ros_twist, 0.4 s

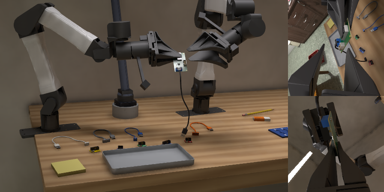R 281 67 268, 31 95 8, -58 26 -77, 9. L 309 99 285, 1 -87 -50, -48 44 -76, 42. Camera 1472 -576 501, -88 39 -26, 40 92 2

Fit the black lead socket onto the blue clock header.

right_twist: {linear: {x: -0.002, y: -0.077, z: 0.023}, angular: {x: -0.70, y: -0.21, z: -0.38}}
right_gripper: {position: 0.000}
left_twist: {linear: {x: 0.072, y: -0.106, z: 0.015}, angular: {x: 0.30, y: -0.86, z: -0.84}}
left_gripper: {position: 0.040}
